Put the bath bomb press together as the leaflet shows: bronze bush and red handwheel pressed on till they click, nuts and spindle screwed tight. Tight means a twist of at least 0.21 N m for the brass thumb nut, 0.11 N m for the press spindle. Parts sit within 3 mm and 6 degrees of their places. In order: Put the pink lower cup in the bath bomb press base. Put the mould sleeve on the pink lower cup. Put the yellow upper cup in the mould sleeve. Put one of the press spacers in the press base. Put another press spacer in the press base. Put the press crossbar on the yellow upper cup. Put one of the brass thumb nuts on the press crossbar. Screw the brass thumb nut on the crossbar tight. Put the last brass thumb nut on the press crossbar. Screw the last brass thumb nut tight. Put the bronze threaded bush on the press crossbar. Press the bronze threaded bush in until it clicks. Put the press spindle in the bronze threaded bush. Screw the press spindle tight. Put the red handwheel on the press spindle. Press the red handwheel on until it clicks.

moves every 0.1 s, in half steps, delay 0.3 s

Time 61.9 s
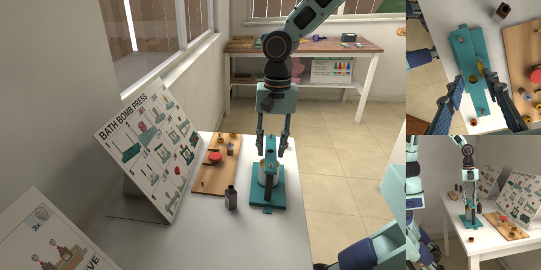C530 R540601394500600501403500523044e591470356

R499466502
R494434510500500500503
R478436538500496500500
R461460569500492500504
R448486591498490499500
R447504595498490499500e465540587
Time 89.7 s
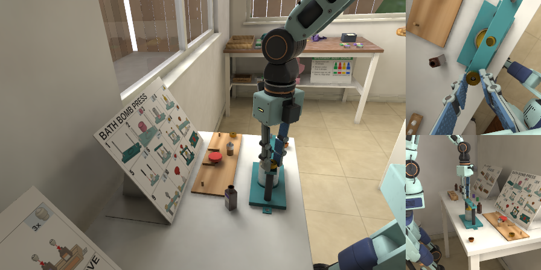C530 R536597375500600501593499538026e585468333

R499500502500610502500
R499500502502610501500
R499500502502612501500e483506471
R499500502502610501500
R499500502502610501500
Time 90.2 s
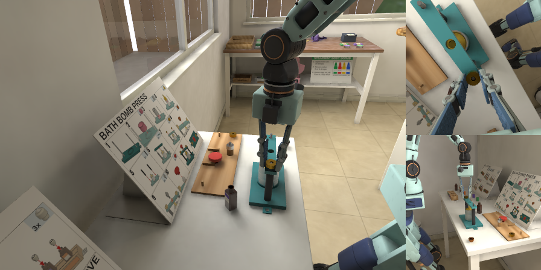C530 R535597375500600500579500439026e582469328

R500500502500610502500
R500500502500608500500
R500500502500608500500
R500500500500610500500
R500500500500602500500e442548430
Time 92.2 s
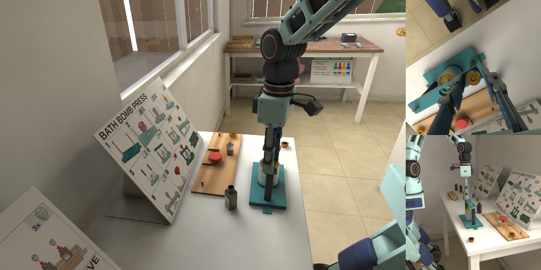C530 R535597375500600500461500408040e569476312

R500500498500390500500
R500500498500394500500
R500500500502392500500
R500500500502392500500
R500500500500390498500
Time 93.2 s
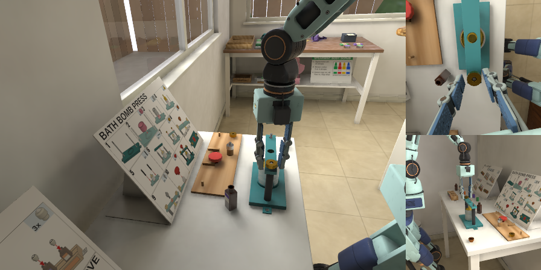C530 R535597375500600501600500509040e584468330

R500500500500392500500
R500500502500394500500
R500500500500392500500
R500500500500390500500
R500500500500392498500
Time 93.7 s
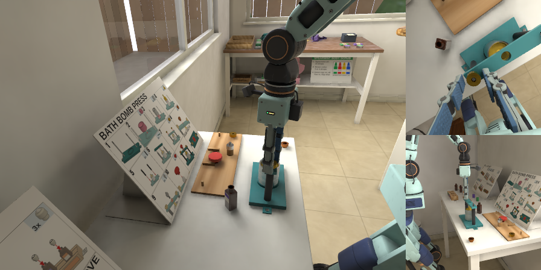C530 R535597375499600501544499590040e586468334

R500500500500390498500
R500500500500392500500
R500498502500390500500
R500500502500392500500e500500500
R498500500500392500500
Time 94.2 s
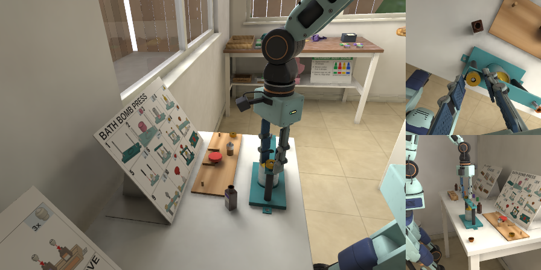C530 R535597375500600500445500583040e587468336

R500500498500392500500
R500500500500394500500
R500500500500392500500
R498500500500414500500
R500500500500458500500
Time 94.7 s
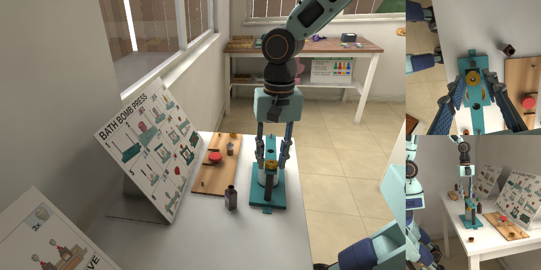C530 R535597375500600500400500496040e588468337

hold
hold
R500500502500502500460
hold
hold
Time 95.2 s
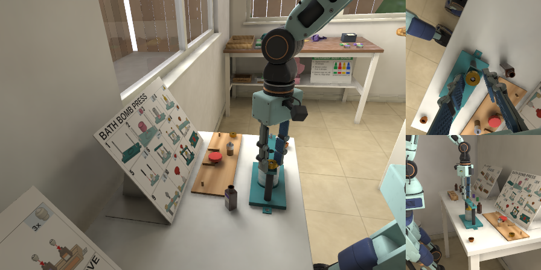C530 R535597375500600500414500449040e588468338

hold
hold
hold
R500500500500524500500
R500500500500568500500
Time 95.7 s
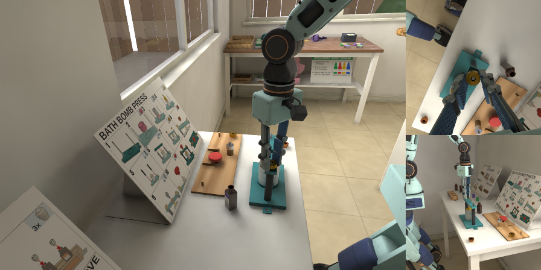C530 R535597376500600500414500450026e588468338

R500500500500600502500
R500500498500608502500
R500500498500612500500
R500500498500612500500
R498500499500610500500
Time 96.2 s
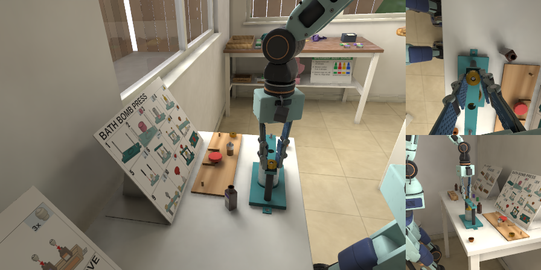C530 R536597376500600501400500501026e588468338

R498500499500610500500e491500490
R498500499500612502500
R498500499500612502500
R498500499499610502500
R498500499499610502500
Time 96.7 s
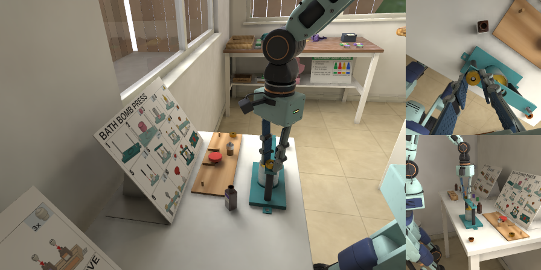C530 R536597375500600501452499587026e587468336

R496500501500610502500
R496500501500610500500
R496500501500610502500e490502484
R496500501500612502500
R496500501500610502500
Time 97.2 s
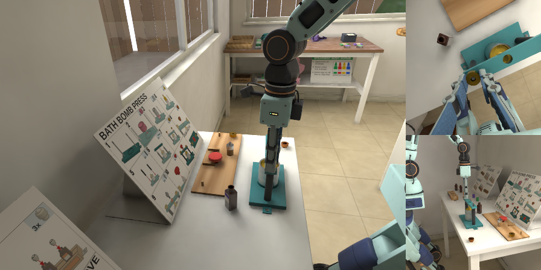C530 R536597375500600501551499586026e586468334

R496500501500608502500
R497500503500612502500
R497500503500612502500
R499500502500610502500
R499500502500610502500e485506473
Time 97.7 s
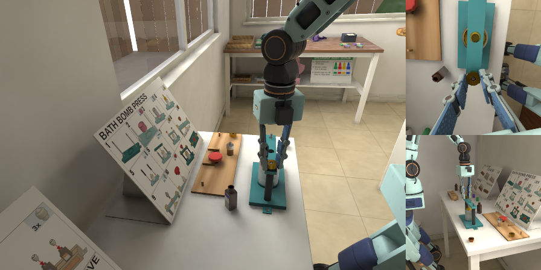C530 R536597375500600501600500498026e583468330

R499500502502612501500
R499500502502608501500
R499500502502608501500
R500500502500612500500
R500500502500610500500
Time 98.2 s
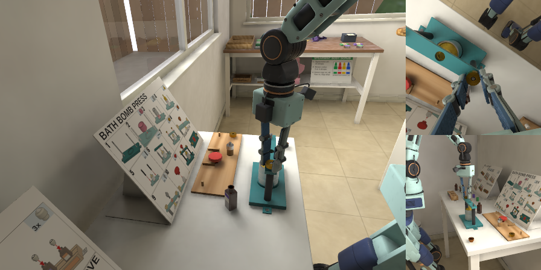C530 R535597375500600501549500413026e579470324

R500500502502612500500
R500500502502610500500
R500500500502610500500e445548433
R500500500500584500500e443554436
R500500500500540500500
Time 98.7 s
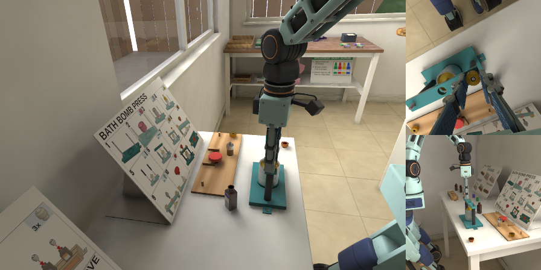C530 R535597375500600500448500414026e570475314

hold
hold
R500500500500500500511
hold
hold
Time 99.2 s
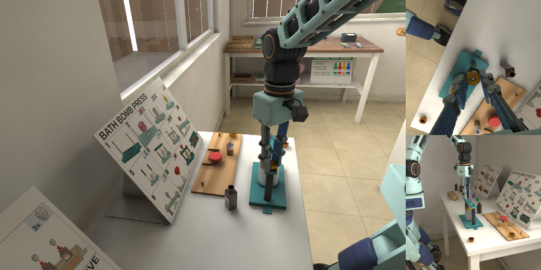C530 R535597375500600500414500449026e561484303

hold
R500500500500494500500
R500500500501456498500
R500498500501416498500
R500498500500400500500
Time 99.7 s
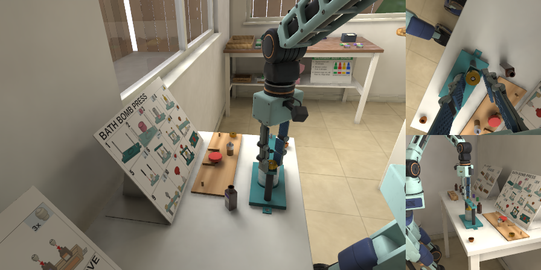C530 R535597375499600500414500448037e561484303

R500498500500396500500
R500498498500396500500
R500498498500396500500
R500500500500396498500
R500500500500400498500
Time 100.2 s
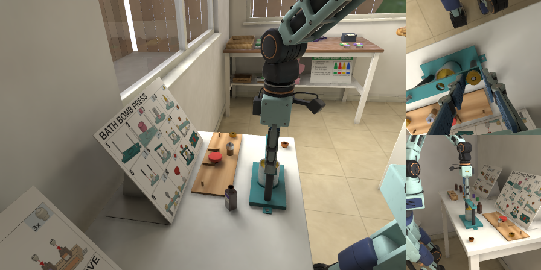C530 R535597375500600501480501402037e569476311

R500508500500438500500
R500514500
R500512500
R500510500500500500490
R500510500500500500490
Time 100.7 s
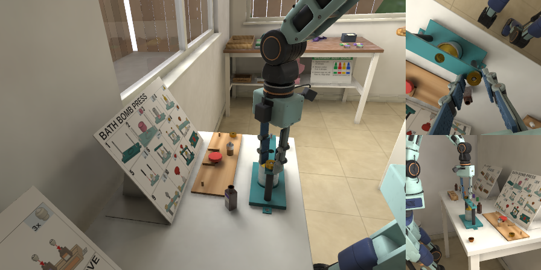C530 R535598375500600501553501415037e577471322

R500510500500502500490
hold
hold
hold
hold
R500512500500502500467
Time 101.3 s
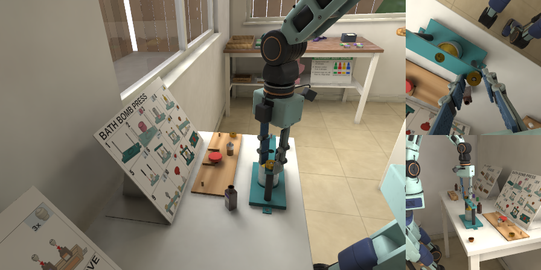C530 R535598375500600501554501416037e577471322

R499510502
hold
hold
hold
R499510502502526500500
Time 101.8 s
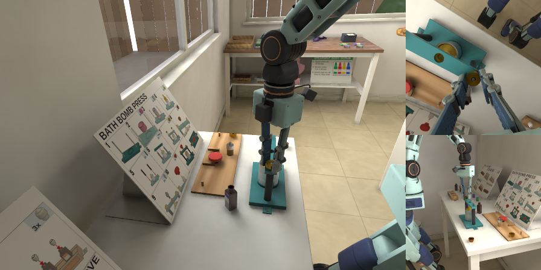C530 R535598375500600500554500416026e576471322

R499510502502570500500
R499510502500604502500
R499510502500612502500
R499510502502614500500
R499510502500616500500
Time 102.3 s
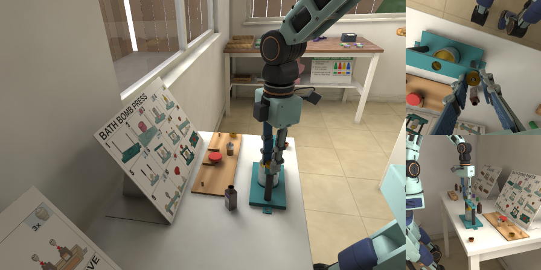C530 R535598375500600500524500403026e575472320

R500510502500616500500
R500510502500616500500e436560439
R500510500500592500500e436564439
R501510498500546500500e463542466
R501510498500514500500e487516489
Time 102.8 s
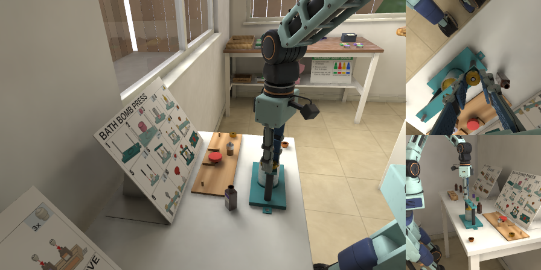C530 R535598376500600500429500430027e564480307

Re495506497
hold
R501510498500504500512
hold
hold
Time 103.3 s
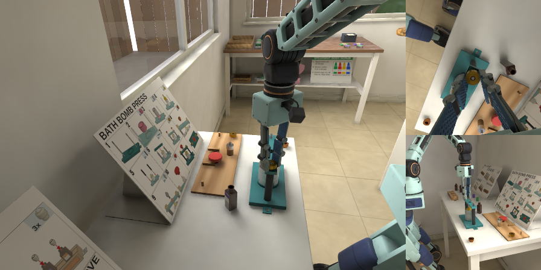C530 R535598376500600501411500454026e556488300

R499510496
hold
hold
R499478502e492514483
R497450511500498498500e496512483
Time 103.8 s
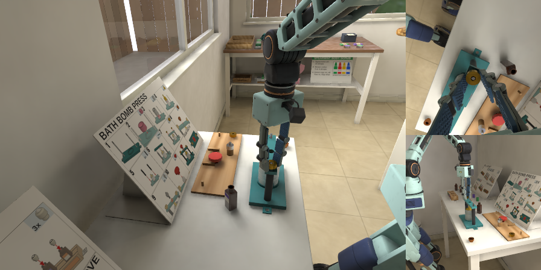C530 R535598376499600501411500454036e557488300

R491444541500468500503e500488525
R486460571500438500506e500468574
R482478595500422498500e492468603
R481494601500416500503e485480609
R480500604500414502500
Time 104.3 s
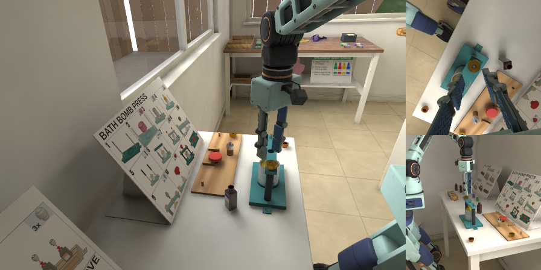C530 R534589382500600501420501440043e556488300

R480502606500412502500
R480510606502412500503
R480520604502414501504
R479530600500416502500
R481536599502416501500
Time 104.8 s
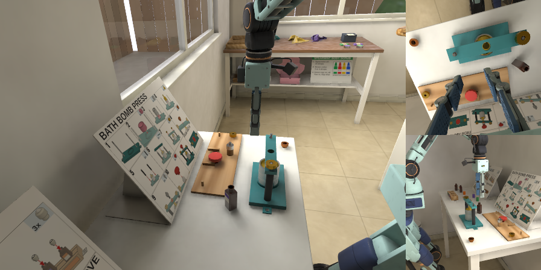C530 R530588410501600500488500401049e553484329

R482544597502418501500
R481548593500422502500
R481550593500424502500e488556587
R481550593502422501503e494560586
R482550589503418503500e502562584
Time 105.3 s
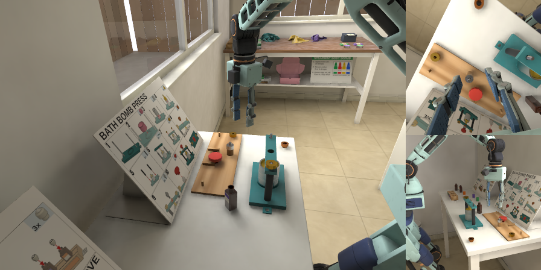C530 R525597437501600500563499422051e548493356

R484552586501420504500e508568583
R488550561500448502500e506556560
R492546535502476501500
R495528514502492501500
hold
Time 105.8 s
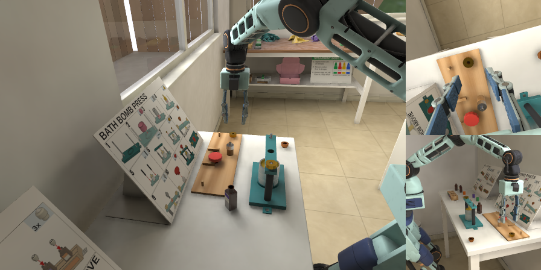C530 R522610461500600500599499483054e548511380

hold
hold
R498528500
R498552500
R498558500
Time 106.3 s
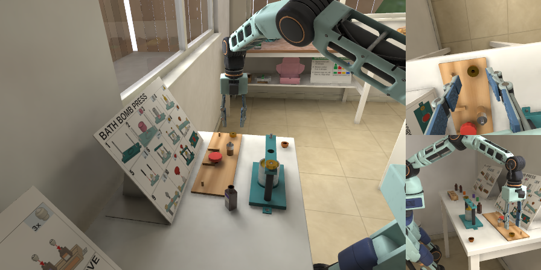C530 R521614464500600500599500489054e548516386

R500542500502500500500
R500524500
hold
R500500500
R502500500500500500460
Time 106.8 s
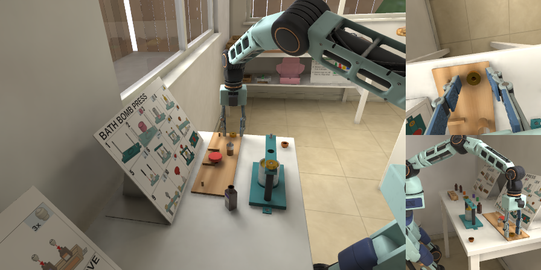C530 R521626464501600501599500489054e547521387

R500500500500500500460
R500500500500500500460
R500500500500500500460
R500500500500500500465
hold
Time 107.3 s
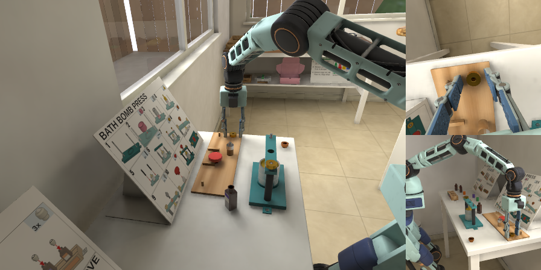C530 R521626464500600501599500489042e546522387

hold
hold
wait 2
R503470495
R505440488500494500500
R511432477500462500500
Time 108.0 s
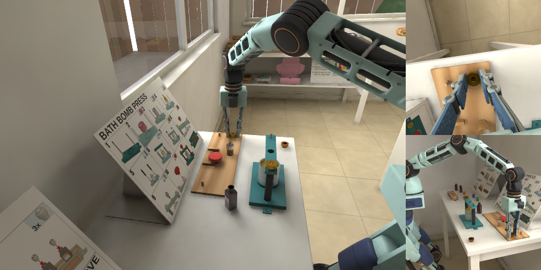C530 R521626464500600501599500489026e546522387

R514448466500428498500
R521456458500412498500
R523458451498406499500
R525460449498406499500
R525460449500406498500e536442469
